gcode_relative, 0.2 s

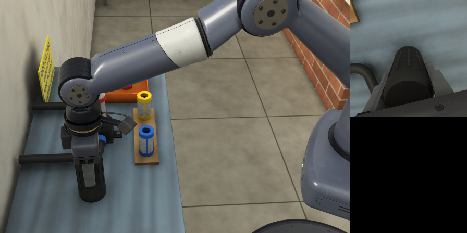R 585 329 893, 0 0 -100, -54 84 0, 54. Camera 213 832 1569, 27 -71 -65, -92 -39 4

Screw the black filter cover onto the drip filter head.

G91 G1 X0.0 Y0.0 Z0.0 A0.2 B0.0 C0.1 S43.7
